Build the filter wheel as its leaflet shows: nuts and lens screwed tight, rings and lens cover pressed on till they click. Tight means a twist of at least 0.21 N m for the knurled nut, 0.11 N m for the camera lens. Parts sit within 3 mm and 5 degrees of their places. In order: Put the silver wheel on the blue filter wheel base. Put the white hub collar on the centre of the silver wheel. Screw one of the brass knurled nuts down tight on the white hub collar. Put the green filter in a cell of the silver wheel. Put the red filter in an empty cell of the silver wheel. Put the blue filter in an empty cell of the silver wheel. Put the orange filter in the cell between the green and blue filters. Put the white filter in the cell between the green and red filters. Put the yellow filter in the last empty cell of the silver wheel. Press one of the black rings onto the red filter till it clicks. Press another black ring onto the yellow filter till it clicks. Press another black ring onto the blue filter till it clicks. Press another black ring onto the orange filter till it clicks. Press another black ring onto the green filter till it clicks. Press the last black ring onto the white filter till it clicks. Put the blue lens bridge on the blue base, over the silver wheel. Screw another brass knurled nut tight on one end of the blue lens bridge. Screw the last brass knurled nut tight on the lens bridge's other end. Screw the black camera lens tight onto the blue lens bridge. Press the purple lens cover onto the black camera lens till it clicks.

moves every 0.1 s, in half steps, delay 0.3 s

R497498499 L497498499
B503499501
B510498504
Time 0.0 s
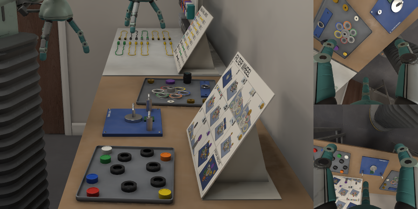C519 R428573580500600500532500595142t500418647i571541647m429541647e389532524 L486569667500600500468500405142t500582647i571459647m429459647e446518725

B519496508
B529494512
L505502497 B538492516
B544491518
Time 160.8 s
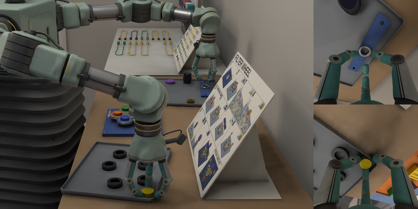C519 R496637489500600501495501400032t500478646i525514647m481511647e428556493 L553627699500600500557500582037t500527647i523487646m478487646e483561715

Rt500504498i492496497m507496496
R498492501t500508496i487493495m511493494
R498482501t500509496i487493495m512493494
R495474509
R490470525m511492494
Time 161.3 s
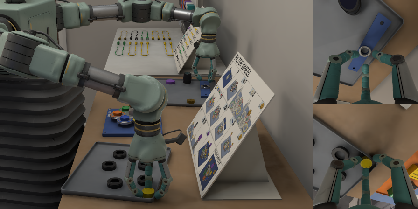C519 R496637489500600501495501400029t500480646i524513646m483510646e428556493 L553627699500600500557500582037t500527647i523487646m478487646e483561715

R482474549t500508497i491497497m512491494
R475480572t500508497m510491495
R471484595500498500500m509491495
R465490611i491494496m506495497
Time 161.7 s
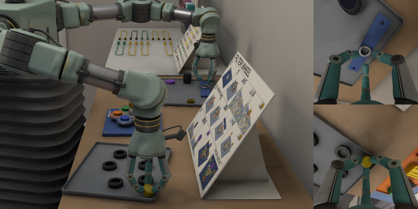C519 R495633491500600501495501400021t500482645i518510645m486510645e426553492 L553627699500600500557500582037t500527647i523487646m478487646e483561715

R463492620
R461496626501498502500
R464496627
R464496627i492493495
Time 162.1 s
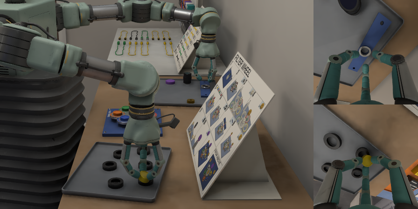C519 R490631509501600500496500400020t500483645i519512646m487507645e425550491 L553627699500600500557500582037t500527647i523487646m478487646e483561715

R464496627500498500500
R464498627e549488536
R467498628500496500500e557490543
R470496626
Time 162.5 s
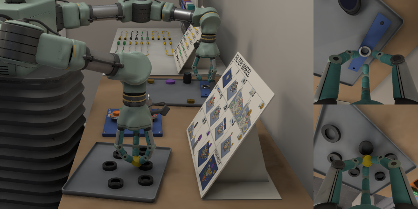C519 R485631530500600500497500400020t500483645i519511646m487507645e428549494 L553627699500600500557500582037t500527647i523487646m478487646e483561715

R473494627
R475492626501498502500i492492496
R479482626
R485468623
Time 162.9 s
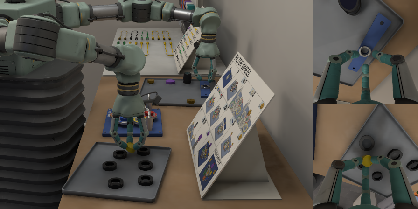C519 R481631548500600499498500400020t500483645i519511646m487507645e437547501 L553627699500600500557500582037t500527647i523487646m478487646e483561715

R493456622502498499500
R501452620
R512456616
R527464609i492492495m505495497
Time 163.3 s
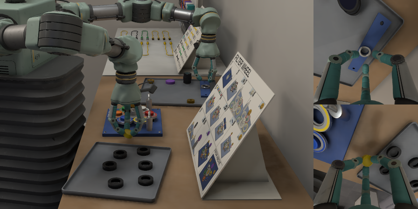C519 R478628569499600499499499400020t500483645i520511646m488507645e449545512 L553627699500600500557500582037t500527647i523487646m478487646e483561715

R539476594
R549490572
R543504548
R525518523
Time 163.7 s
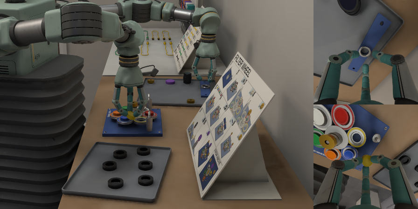C519 R482621589500600500500500400020t500483645i520510646m488507645e458542527 L553627699500600500557500582037t500527647i523487646m478487646e483561715

R509520509
R500516500i491494495m504494498
hold
hold
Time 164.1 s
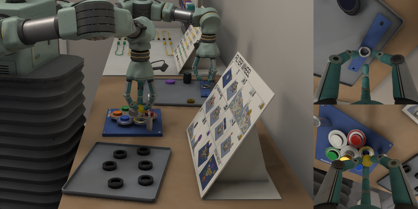C519 R488623597499600500500500400020t500483645i520510646m487507645e462544534 L553628699500600500557500582037t500527647i523487646m478487646e483561715

hold
R494508496
R488518495
R488526495
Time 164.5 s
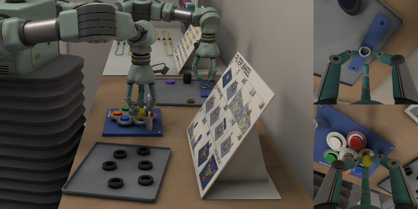C519 R489624597500600500500500400020t500483645i520510646m486507646e462545534 L553627699500600500557500582037t500527647i523487646m478487646e483561715

R493526495
R496522497
R497516499t500508496i492493495m506495496
R497510499
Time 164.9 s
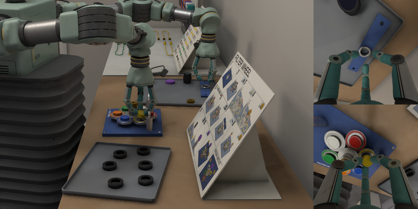C519 R487627596500600500500500400020t500483645i520510646m486507646e462547534 L553627699500600500557500582037t500527647i523487646m478487646e483561715

hold
hold
Ri492494496m505496497
hold
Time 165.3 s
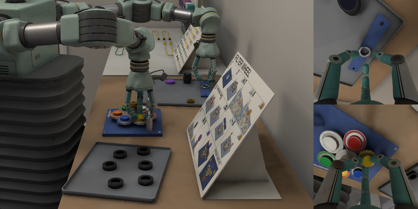C519 R487630596500600500500500400020t500483645i520509645m486506645e463549534 L553627700501600500557500582037t500527647i523487646m478487646e483561715

hold
R496492497
R496480497
R496470497500500500500
R497464499
R497472499t500502500i496501500m506499498
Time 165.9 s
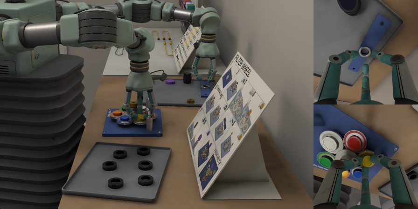C519 R487629596500600500500500400020t500483645i520509645m486506645e463548534 L553628699500600500557500582037t500527647i523487646m478487646e483561715

Rt500499502m503501500
Rt500494504i505505505m496504504
Rt500498503i503502504m497502504
Ri501501503m498501503
